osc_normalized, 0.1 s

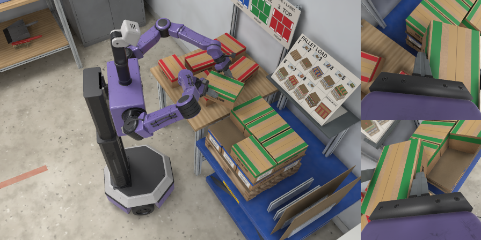R 527 -20 285, 78 -24 -58, -42 -88 -20, 0. L 646 88 288, 42 -45 -79, -68 -73 5, 0. Base. Camera 137 -1200 1705, 9 59 -80, 98 -18 -2

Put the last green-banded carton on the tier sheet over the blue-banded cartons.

[-0.028, -0.102, -0.001, -0.011, 0.009, -0.089, 1.00, -0.006, -0.138, 0.000, -0.002, 0.002, -0.076, 0.99, 0.000, 0.000, 0.000]
